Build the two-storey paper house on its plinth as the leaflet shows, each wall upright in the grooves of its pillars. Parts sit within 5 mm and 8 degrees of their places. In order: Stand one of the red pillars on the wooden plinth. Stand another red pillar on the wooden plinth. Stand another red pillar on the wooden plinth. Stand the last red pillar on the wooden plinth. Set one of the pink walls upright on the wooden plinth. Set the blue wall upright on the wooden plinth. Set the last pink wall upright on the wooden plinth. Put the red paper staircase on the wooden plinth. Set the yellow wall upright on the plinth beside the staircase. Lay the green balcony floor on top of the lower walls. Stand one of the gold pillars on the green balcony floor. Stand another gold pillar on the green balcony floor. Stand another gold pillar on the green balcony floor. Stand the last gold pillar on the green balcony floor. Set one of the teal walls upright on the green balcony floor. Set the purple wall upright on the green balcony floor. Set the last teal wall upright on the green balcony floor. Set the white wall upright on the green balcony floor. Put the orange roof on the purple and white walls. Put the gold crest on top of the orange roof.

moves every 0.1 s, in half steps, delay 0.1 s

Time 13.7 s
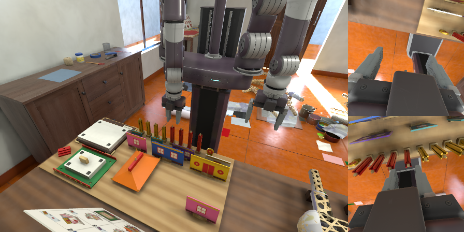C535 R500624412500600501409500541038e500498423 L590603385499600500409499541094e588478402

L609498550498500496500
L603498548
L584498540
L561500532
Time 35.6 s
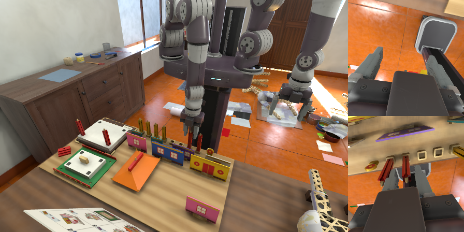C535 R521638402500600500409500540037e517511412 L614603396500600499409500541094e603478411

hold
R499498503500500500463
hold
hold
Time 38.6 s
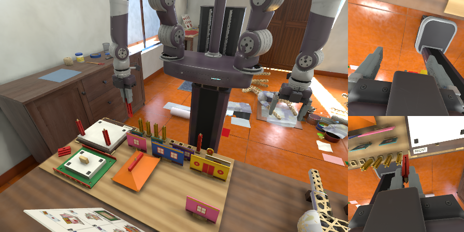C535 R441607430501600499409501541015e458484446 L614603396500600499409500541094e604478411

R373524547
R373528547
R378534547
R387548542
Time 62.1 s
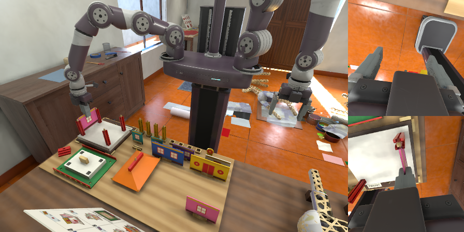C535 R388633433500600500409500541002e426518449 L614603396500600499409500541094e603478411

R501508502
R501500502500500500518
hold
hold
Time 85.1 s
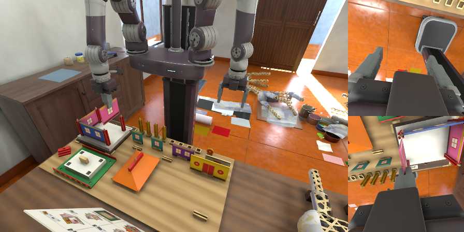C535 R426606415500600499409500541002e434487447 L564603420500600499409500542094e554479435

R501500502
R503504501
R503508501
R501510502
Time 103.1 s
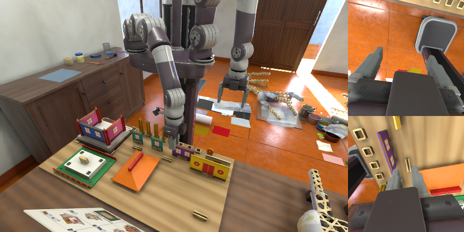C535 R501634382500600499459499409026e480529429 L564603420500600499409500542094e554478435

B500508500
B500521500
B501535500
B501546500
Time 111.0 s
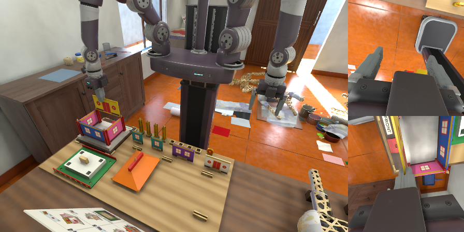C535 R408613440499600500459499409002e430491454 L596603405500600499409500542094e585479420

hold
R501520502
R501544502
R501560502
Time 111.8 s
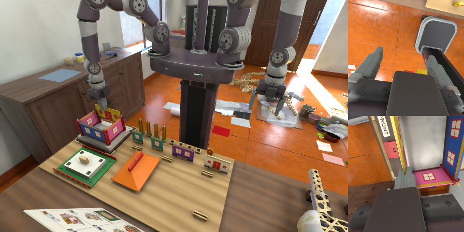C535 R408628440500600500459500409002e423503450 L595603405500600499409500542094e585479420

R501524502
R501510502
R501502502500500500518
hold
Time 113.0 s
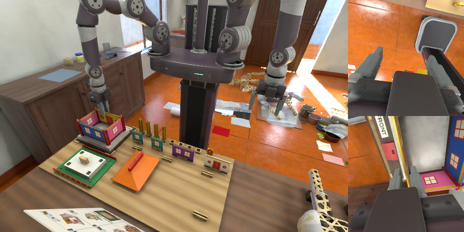C535 R408628439499600500459499409020e424501448 L595603405500600499409500542094e585479421

R490448393
R487478374497498499515
R485504366
R485520366496500500500
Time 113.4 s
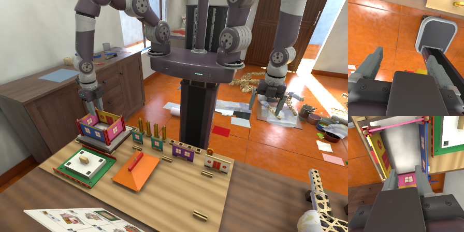C535 R406619416499600499459498409040e430502438 L596603405500600499409500542094e585479421

R487534370
R490546375
R490562384495498503500
R491574399
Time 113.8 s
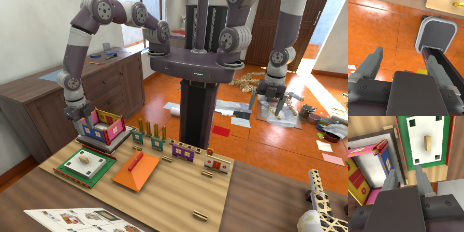C535 R403626392499600498459498409040e432515428 L596603405500600499409500542094e585479421

R495572433
R497558468
R499532489
hold
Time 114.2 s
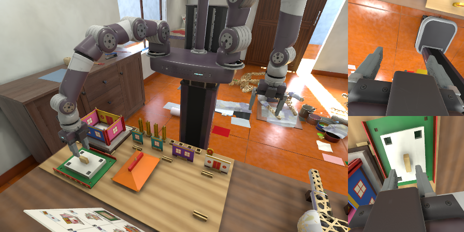C535 R402640377498600497460497408040e433537422 L596603405500600499409500542094e585479421

hold
hold
R499518498
R498536496
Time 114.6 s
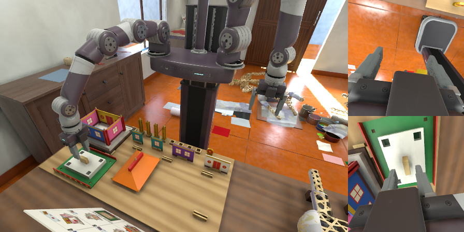C535 R402642376498600496460495408040e433540421 L596603405500600499409500541094e585479421

R499546498
R497542499
R501528502
R501510502
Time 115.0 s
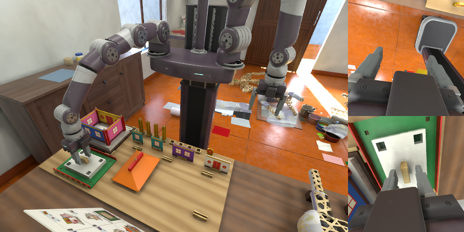C535 R402650375498600496460496408040e433548422 L596603405500600499409500542094e585479421

hold
hold
R501498502499500498460
hold
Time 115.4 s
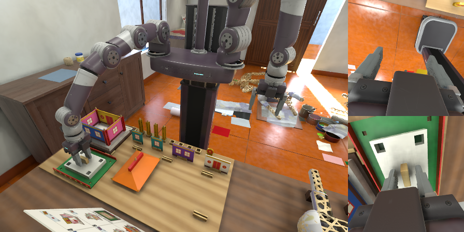C535 R402652375498600496460495408040e434550422 L596603405500600499409500541094e585479421

hold
R498500501498500501500
hold
hold
R500474500
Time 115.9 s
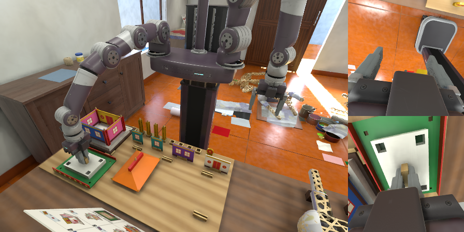C535 R402651375499600496460496408013e433550422 L596603405500600499409500542094e585479421

R500444500
R501410502
R503392505
R502378504
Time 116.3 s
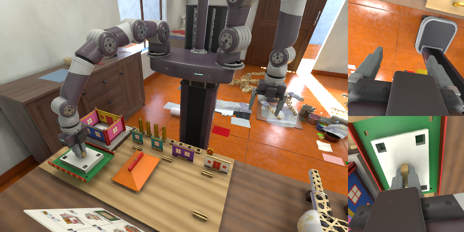C535 R402636375498600494460494409013e433533422 L596603405500600499409500542094e585479421

R503378510
R507390535504500498500
R509410565
R511438596504500498500
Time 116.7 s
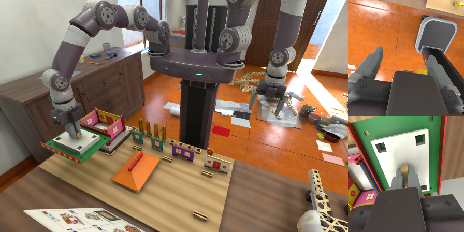C535 R403615380498600495460494409013e435516425 L596603405500600500409500542094e585479421

R514464614505502497500
R516486622
R516500622
R516514618505500497500
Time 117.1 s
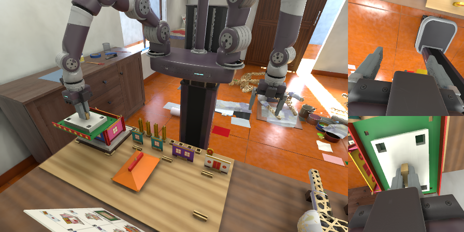C535 R405609406499600496459496409013e434496439 L596603405500600499409500541094e585479421

R515522607
R510526580
R508524550
R506516524
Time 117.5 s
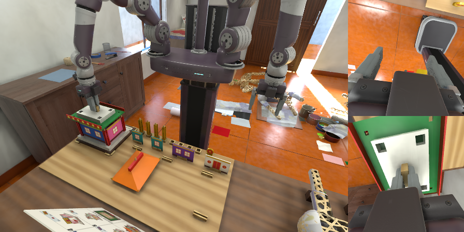C535 R407614422500600498459498409013e432495445 L596603405500600499409500542094e585479421

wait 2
R501498502
hold
R499502503
R499506503502502499500
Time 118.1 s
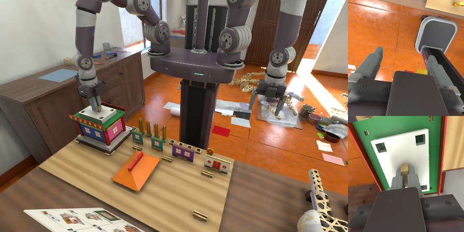C535 R407616424500600499459499409013e431496445 L596603405500600499409500542094e585479421

R501508502
R501510502
R501510502
R501508502
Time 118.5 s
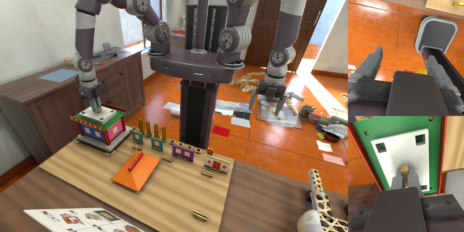C535 R407618424500600500458500409013e430497444 L596603405500600499409500542094e585479421

R501508502
R501510502
R501510502
R501508502
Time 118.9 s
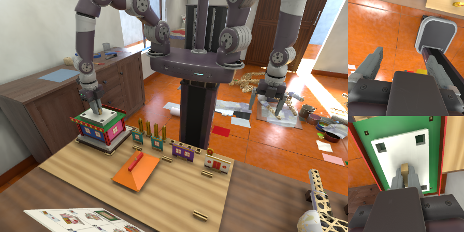C535 R407620424500600500458500409013e429499444 L596603405500600499409500542094e585479421

R501504502
hold
hold
hold
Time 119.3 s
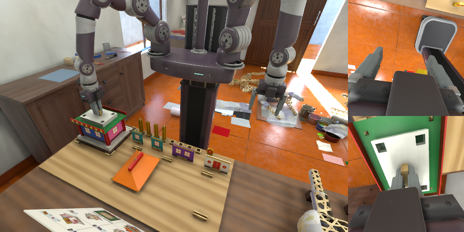C535 R407621424500600499458499409013e429500443 L596603405500600499409500542094e585479421

R501500502500500500519
hold
hold
hold
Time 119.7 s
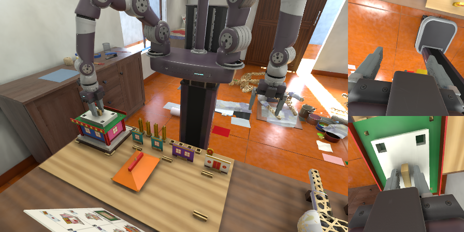C535 R407621424500600499458499409032e429500443 L596603405500600499409500542094e585479421

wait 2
R501474502
R504450503500502500500
R518426504500514500500
R533416508500528500500
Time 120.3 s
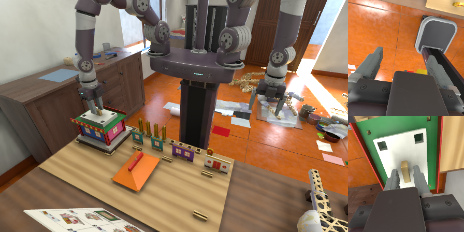C535 R407616424500600499458499409032e431496445 L595603405500600499409500541094e585479421

R550438510500546500500
R562470511502558499500
R567494513502562499500
R569506512502564499505
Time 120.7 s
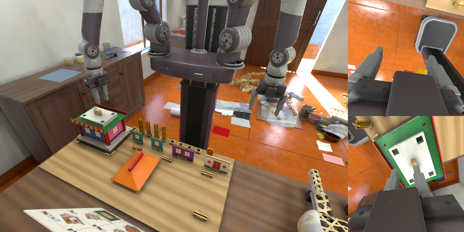C535 R417604426499600499432499426032e440485449 L596603405500600499409500542094e585479421

R569512512499564498500
R570518513499564498500
R570526513499564498500
R569532512499564498500
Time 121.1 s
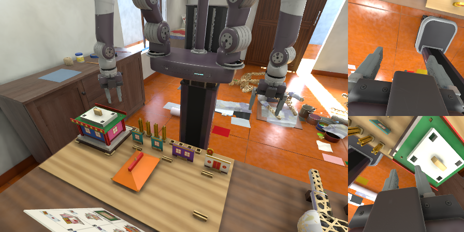C535 R431606428499600499406499465037e447483447 L596603405500600499409500542094e585479421

R569540512499564498500
R569548512500562500500
R567562513500562500500
R560570512500558500500
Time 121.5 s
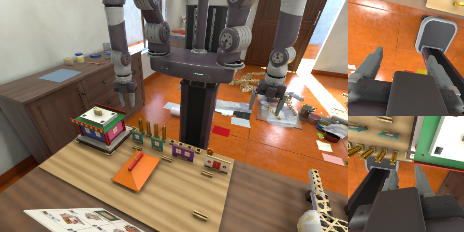C535 R446615430499600499401499511037e451489439 L596603405500600499409500542094e585479421

R541564506499540498500
R522554504499522498500
R509532504
R502510504
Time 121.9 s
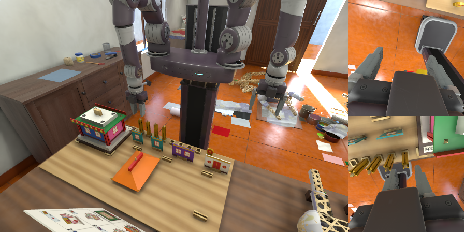C535 R456629432499600500409499541037e456502432 L596603405500600499409500542094e585479421

hold
hold
R498522501
R498542501
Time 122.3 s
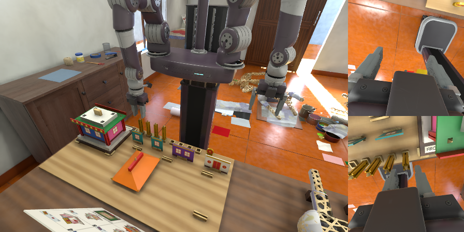C535 R456630432499600500409500541037e455503431 L596603405500600499409500542094e585479421

R499550503
R498546501
R500528500
R501510502
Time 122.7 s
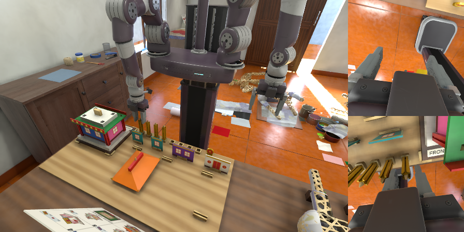C535 R455640432500600500409500541037e454513427 L596603405500600499409500542094e585479421

hold
hold
R499498503498498501463
hold
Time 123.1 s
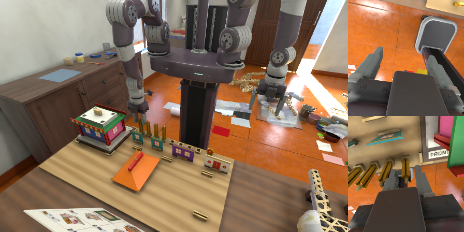C535 R456642432499600499409500541037e454515427 L596603405500600499409500542094e585479421

R501498502500500500500
R500498500
hold
hold
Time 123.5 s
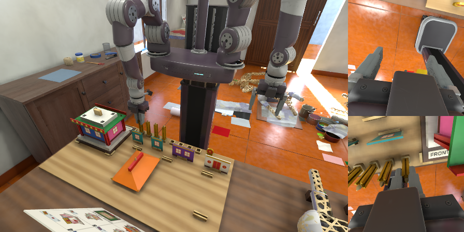C535 R456642432499600499409500541015e454515427 L596603405500600499409500542094e585479421

hold
R499472503
R501442502
R501412502
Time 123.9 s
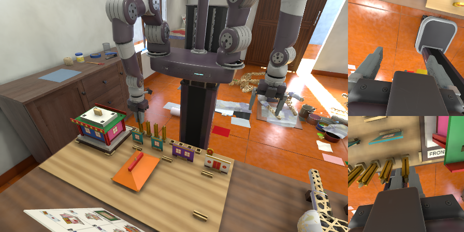C535 R455638432499600499409500541015e454513428 L596603405500600500409500542094e585479421

R501394502
R499380503
R495380503
R474386498
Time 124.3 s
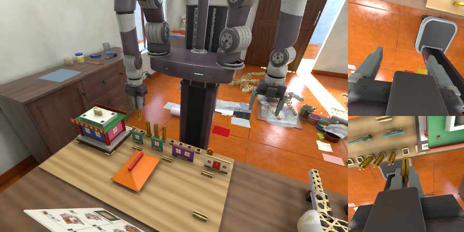C535 R455615432499600498409500541015e458491438 L596603405500600500409500542094e585479421

R447400493502500499500
R416422489
R394442487
R382460484
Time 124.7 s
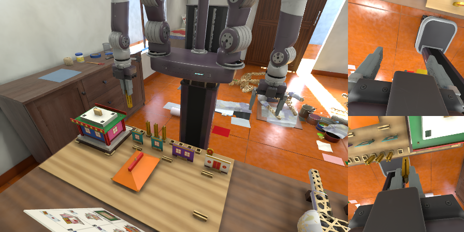C535 R443595430500600498409501540015e459475453 L596603405500600499409500542094e585479421

R379472484
R377480484
R376486483
R376496483
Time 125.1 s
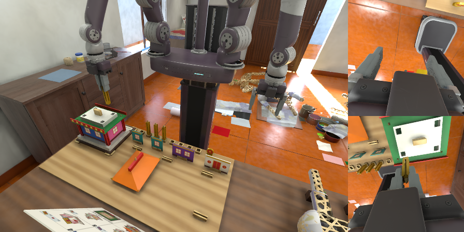C535 R418590426501600499409501541015e448476456 L596603405500600499409500542094e585479421

R379510484
R390532487
R411550489
R450554494499502503500
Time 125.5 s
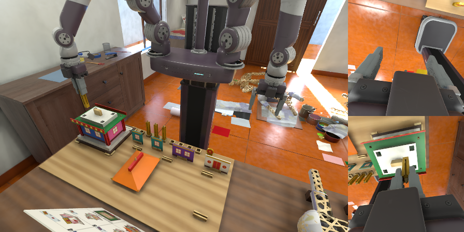C535 R392596422501600500409501541015e431489451 L595603405500600499409500542094e585479421

R482546500
R499528503
hold
hold
